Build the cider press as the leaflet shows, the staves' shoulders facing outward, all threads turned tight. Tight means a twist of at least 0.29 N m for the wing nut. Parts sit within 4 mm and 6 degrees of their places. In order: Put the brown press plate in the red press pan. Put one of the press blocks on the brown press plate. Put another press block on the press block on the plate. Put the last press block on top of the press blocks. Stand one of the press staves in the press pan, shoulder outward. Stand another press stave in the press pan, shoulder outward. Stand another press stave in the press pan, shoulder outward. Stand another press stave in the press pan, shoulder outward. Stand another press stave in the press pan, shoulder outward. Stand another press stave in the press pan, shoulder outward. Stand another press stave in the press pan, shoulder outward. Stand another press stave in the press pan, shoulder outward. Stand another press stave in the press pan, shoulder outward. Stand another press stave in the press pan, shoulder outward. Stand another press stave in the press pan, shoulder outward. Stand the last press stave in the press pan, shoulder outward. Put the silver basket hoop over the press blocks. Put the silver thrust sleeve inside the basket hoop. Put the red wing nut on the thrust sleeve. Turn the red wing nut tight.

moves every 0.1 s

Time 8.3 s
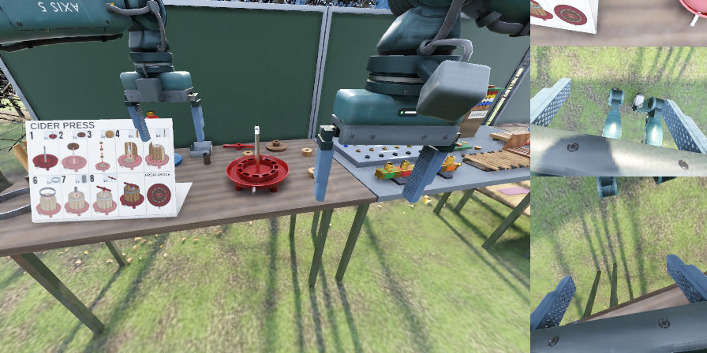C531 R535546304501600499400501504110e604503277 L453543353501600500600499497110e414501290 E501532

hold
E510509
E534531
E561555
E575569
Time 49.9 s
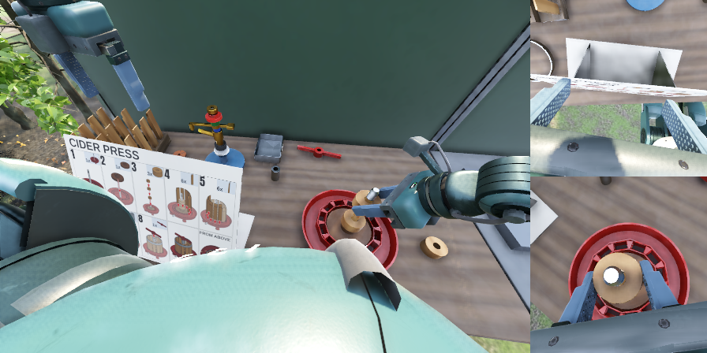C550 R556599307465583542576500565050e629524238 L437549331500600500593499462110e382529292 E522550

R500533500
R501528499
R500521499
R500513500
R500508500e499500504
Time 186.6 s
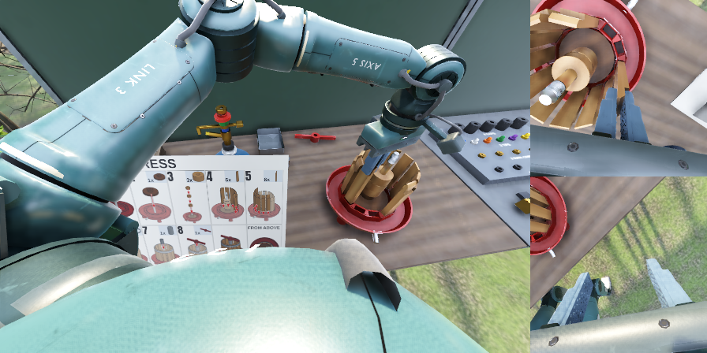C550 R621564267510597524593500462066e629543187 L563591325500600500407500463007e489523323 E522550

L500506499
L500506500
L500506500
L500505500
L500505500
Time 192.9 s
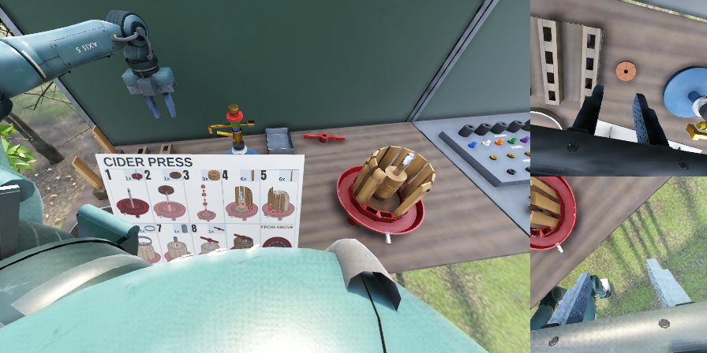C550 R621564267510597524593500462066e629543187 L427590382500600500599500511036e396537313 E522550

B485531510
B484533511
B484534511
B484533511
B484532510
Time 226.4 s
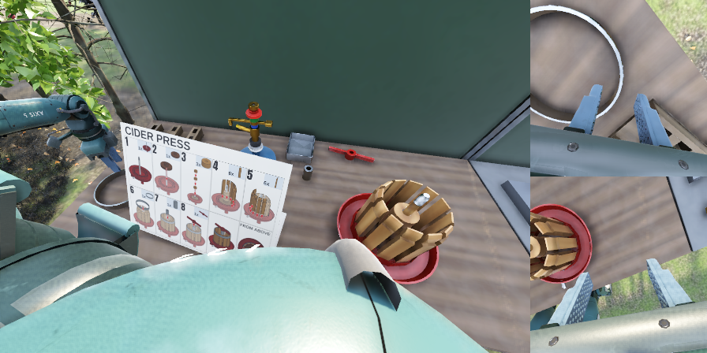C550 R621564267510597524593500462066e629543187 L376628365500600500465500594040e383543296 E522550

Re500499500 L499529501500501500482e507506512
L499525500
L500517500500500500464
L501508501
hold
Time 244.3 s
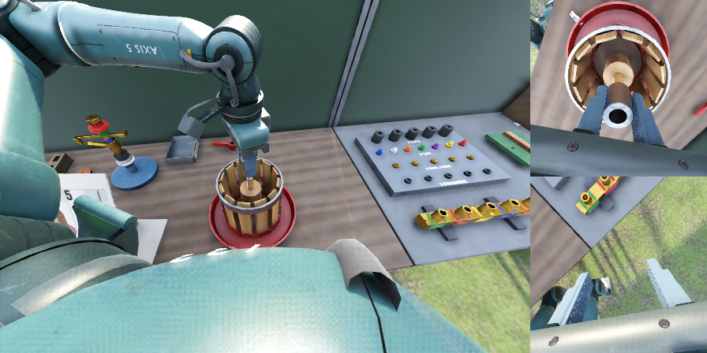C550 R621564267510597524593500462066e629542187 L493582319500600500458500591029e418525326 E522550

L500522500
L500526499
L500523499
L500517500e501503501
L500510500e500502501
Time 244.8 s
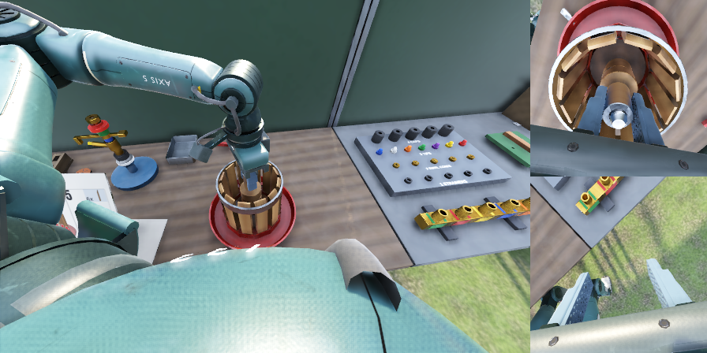C550 R621564267510597524593500462066e629542186 L493594319500600500457500591029e419529328 E522550

L500506500e500503501
Le500501500
hold
hold
L500499500
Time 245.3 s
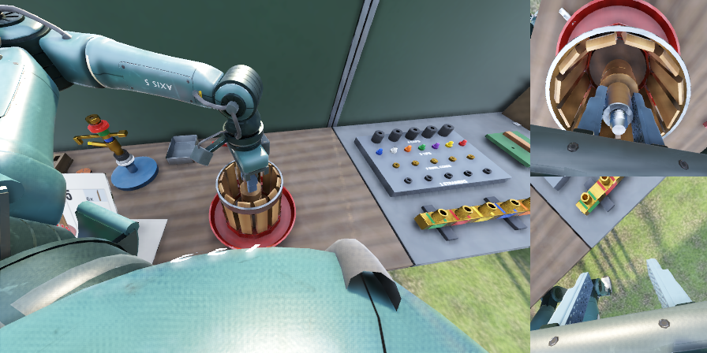C550 R621564267510597524593500462066e629542187 L493595319500600500457500591029e419530328 E522550

L500500500500500500515
hold
hold
hold
hold
hold
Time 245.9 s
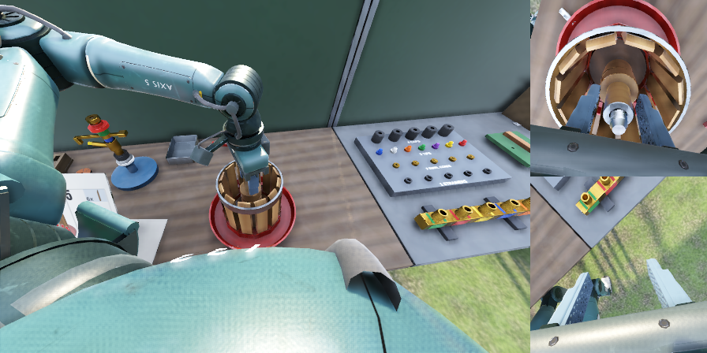C550 R621564267510597524593500462066e629542187 L493595319500600500457500591044e419530328 E522550

L500494500
L500488500
L499479501
L498472504500501500514
L496469513500503500500
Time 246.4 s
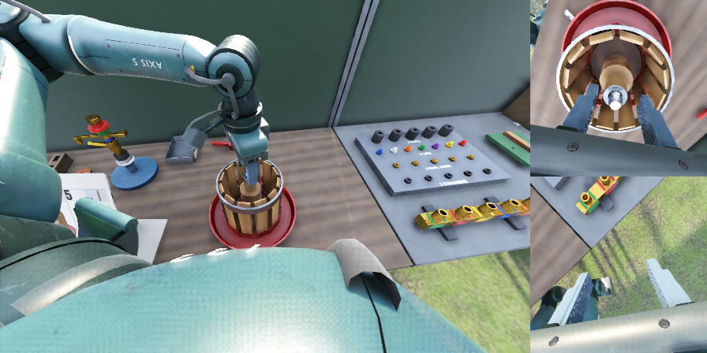C550 R621564267510597524593500462066e629542187 L492585321500600500459500591053e417527327 E522550

L493473524500505500500
L489486538500507500500
L485501548500509501500e492505497
L484516553500510501500e494509499
L484526554500510500500e497513501
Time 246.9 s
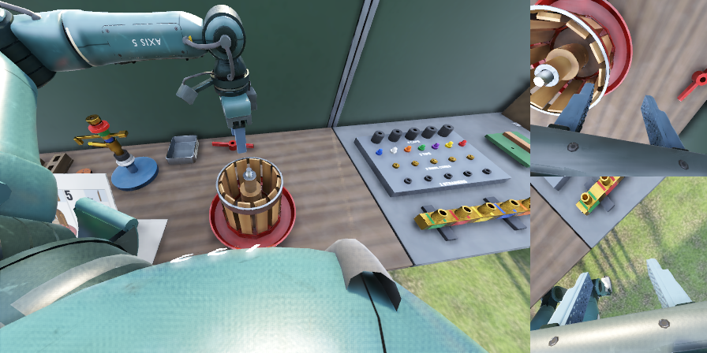C550 R621564267510597524593500462066e629542186 L486584344500600499473501596058e413528325 E522550

L484531553500510500500e501514503
L484533552501510501500
L485533551501510501500
L485534552501510500500
L485535552501510500500
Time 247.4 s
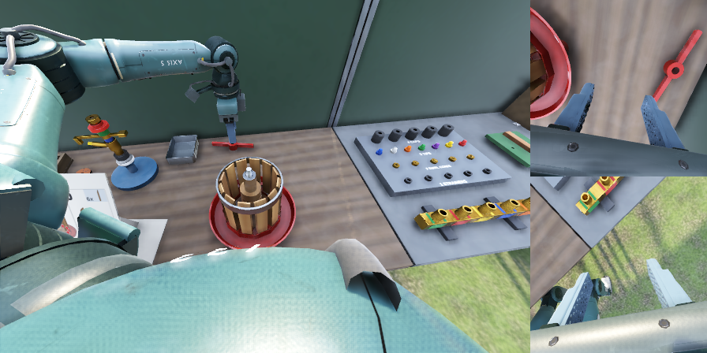C550 R621564267510597524593500462066e629542187 L477601373500600499491501600058e417536328 E522550

L486535551501510500500
L486535550501510500500
L487534547500509500500
L490533538500507500500
L493531527501505500500
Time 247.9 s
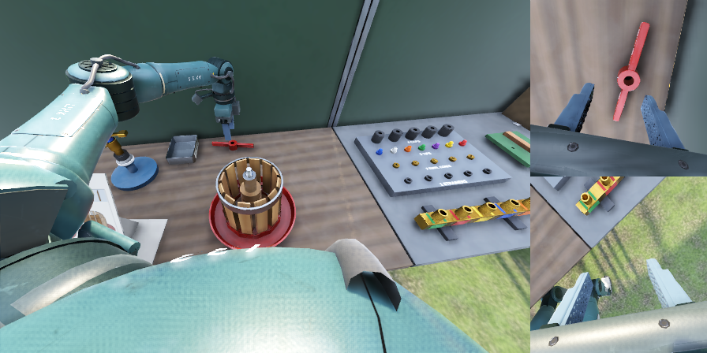C550 R621564267510597524593500462066e629542186 L470619397500600499507501600058e433547333 E522550

L497524514502503500500
L500516505
L501507501
L501503500
hold
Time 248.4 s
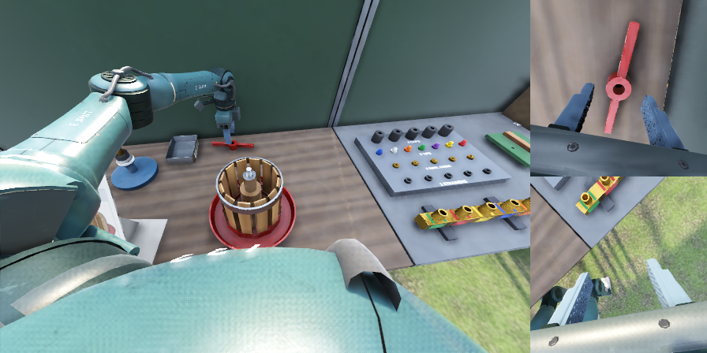C550 R621564267510597524593500462066e629542187 L470625400500600500509500600058e438551334 E522550

hold
L501507500
L501515500
L501522501
L501525500499500500490
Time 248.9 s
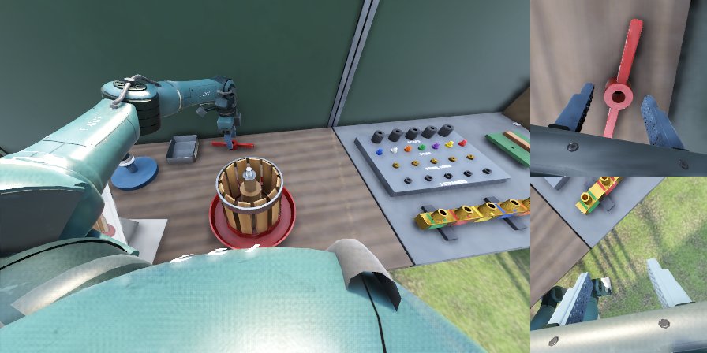C550 R621564267510597524593500462066e629542187 L470632400500600500509500600056e440555334 E522550

L500521500
L500515500500500501460
L500507500501500501460
L500502500501500500461
hold
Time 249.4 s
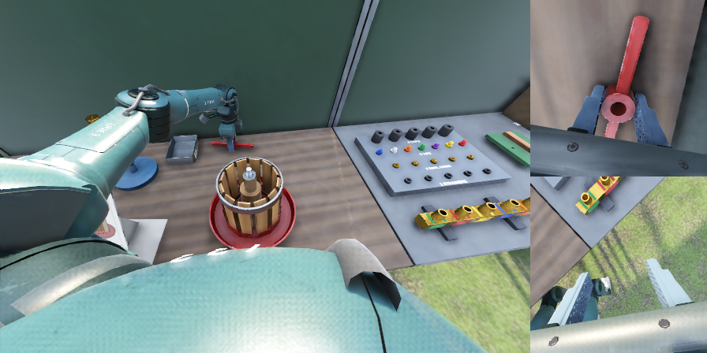C550 R621564267510597524593500462066e629542187 L471638400500600500508500600035e444559333 E522550

L500500500
L500496500
L500490500
L500480497
L503472491
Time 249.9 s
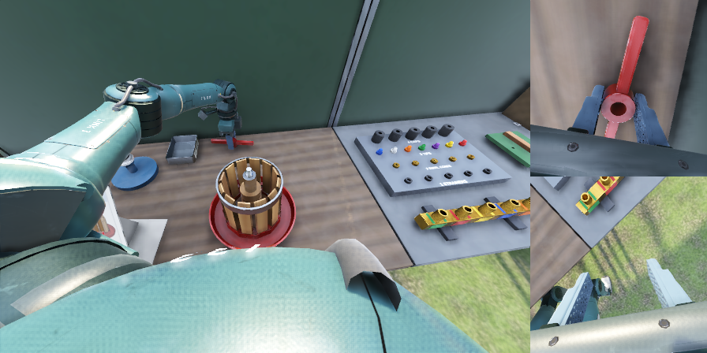C550 R621564267510597524593500462066e629542186 L471632398500600500508500600035e441556334 E522550

L505465480
L507463469
Re500500500 L509463460e464473491
L510462455e467474490
L511462454e473479489
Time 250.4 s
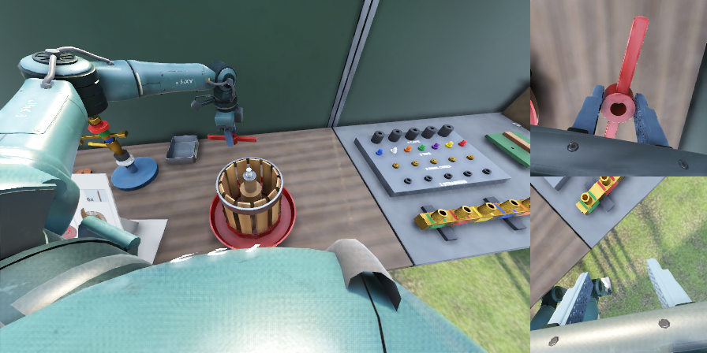C550 R621564267510597524593500462066e629543186 L475613379500600501509499600035e422543330 E522550

L511463454e477482489
L511462453e480483489
L511462453e483486490
L511462452e486487491
L511464453500500499500e492486493
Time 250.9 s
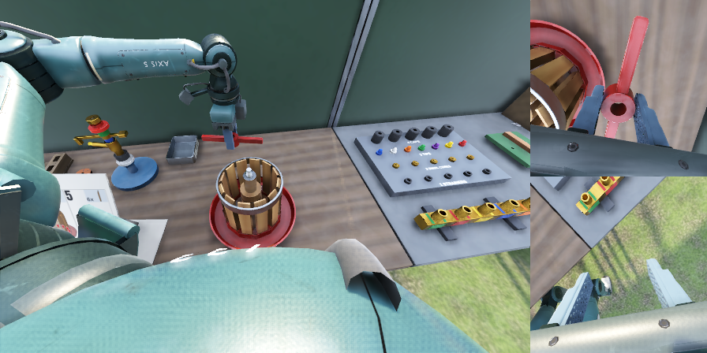C550 R621564267510597524593500462066e629542186 L480593353500600501509499600035e411534324 E522550

L511466452e494486494
L512468451e498485496
L512472448
L512477448
L511483452
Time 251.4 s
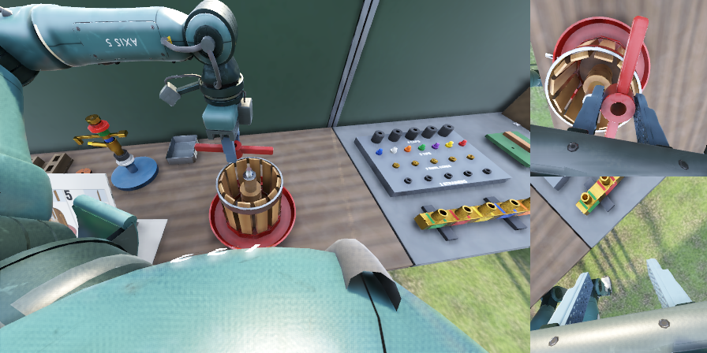C550 R621564267510597524593500462066e629543187 L486578325500600501509499600035e410526322 E522550

L510490459
L507497474
L505501487
hold
L501500499
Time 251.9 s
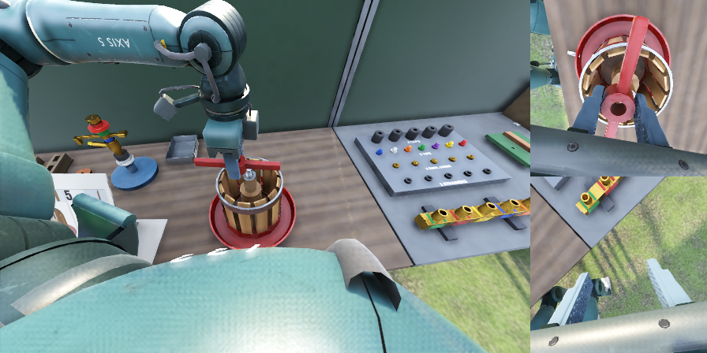C550 R621564267510597524593500462066e629542187 L488577315500600500509500600035e413524324 E522550

hold
hold
L504501504
L509503508
L511506510
L511508510
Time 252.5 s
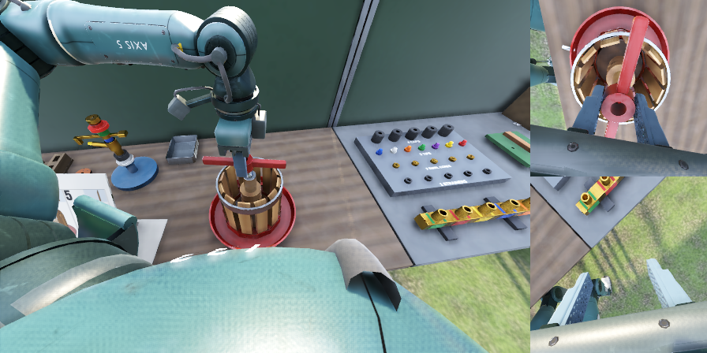C550 R621564267510597524593500462066e629542186 L492580319500600500509500600035e416525325 E522550

L507510506e506502504
L503510502e502502502
L500507500e500501500
L500504499
L500502500
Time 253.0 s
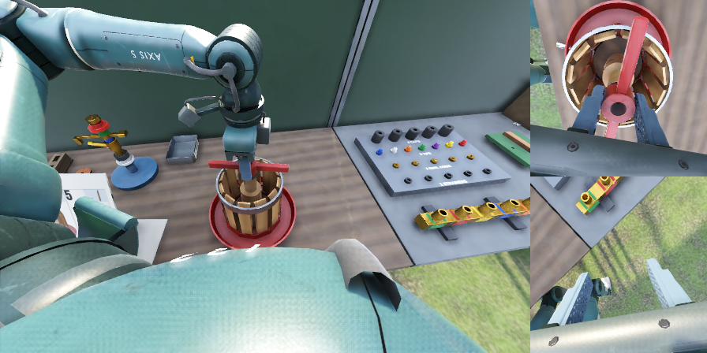C550 R621564267510597524593500462066e629543187 L493584320500600500509500600036e418526327 E522550

hold
hold
L500501500500507500500
L500501500500516500500
L500501500500530500500
L500501500500543500500
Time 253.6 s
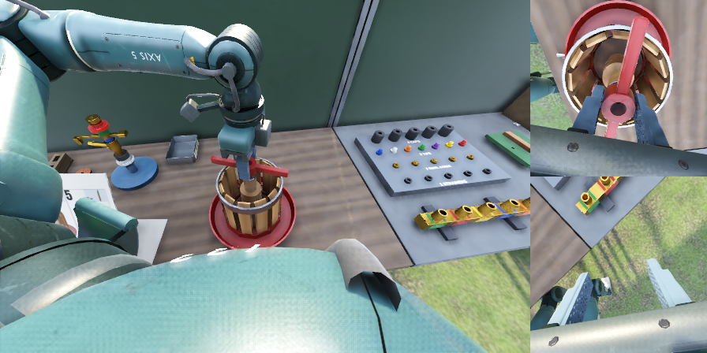C550 R621564267510597524593500462066e629543187 L493584320500600500533500594035e418527327 E522550

L500501500500549500500e500502500
L500501500500549500500
L500501499501547500500
L499501499501541500500
L499501499500525500500
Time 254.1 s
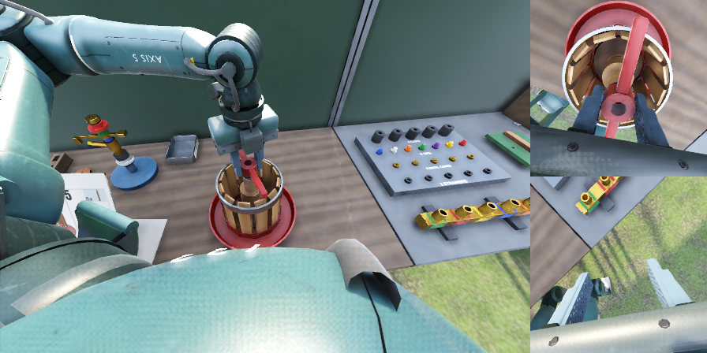C550 R621564267510597524593500462066e629542186 L493583320500600500594500535035e418529327 E522550

L499501499500508500500
hold
hold
L500499500500500500500
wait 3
L500500500500500500511
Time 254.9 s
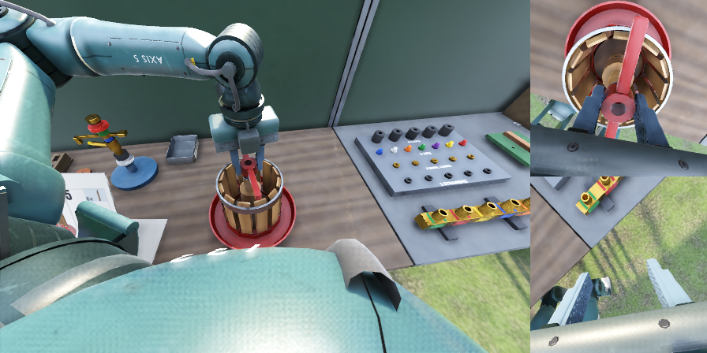C550 R621564267510597524593500462066e629542187 L493583320500600500596500527035e418529327 E522550

hold
hold
hold
L499498500500499500500
L499492499
